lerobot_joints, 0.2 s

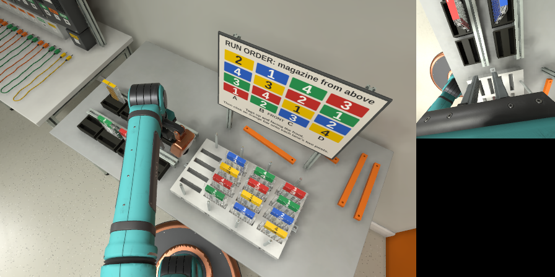R joints -39 -20 114 0 86 125, 367 248 177, 1 0 -100, 100 7 1, 29. Base. Camera 154 -116 905, 37 31 -88, 59 -81 -3
{"j1.pos": -39.3, "j2.pos": -19.7, "j3.pos": 113.8, "j4.pos": -0.3, "j5.pos": 85.7, "j6.pos": 125.4, "grip.pos": 27, "forward.pos": 0.0, "left.pos": 0.0, "turn_left.pos": 0.0}

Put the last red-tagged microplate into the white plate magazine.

{"j1.pos": -48.6, "j2.pos": -16.1, "j3.pos": 111.6, "j4.pos": 0.4, "j5.pos": 84.0, "j6.pos": 134.6, "grip.pos": 27, "forward.pos": 0.0, "left.pos": 0.0, "turn_left.pos": 0.0}
